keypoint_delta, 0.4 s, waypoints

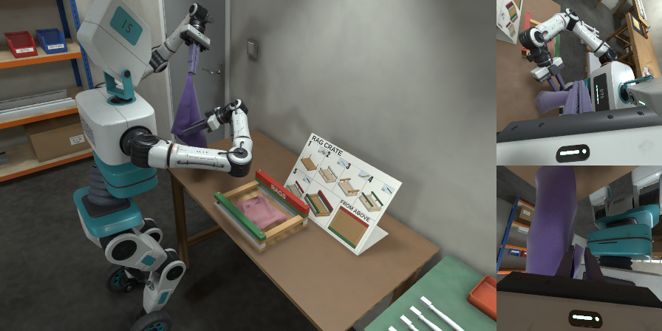R -234 711 1312, -85 50 15, -17 0 -99, 26. L -205 462 1354, -4 71 -71, -59 -59 -55, 2. Base. Camera 941, 2 56 83, 100 -4 0

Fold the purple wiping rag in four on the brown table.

R498501500 L500500500497497497503503502 B500500500
